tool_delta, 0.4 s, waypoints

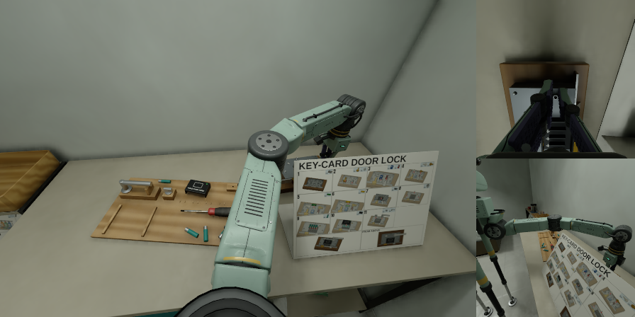R 358 518 555, 0 100 0, 20 0 -98, 8. Base. Camera 1355, 0 66 75, 100 0 0

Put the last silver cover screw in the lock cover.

R500500500500500500507 B500500500
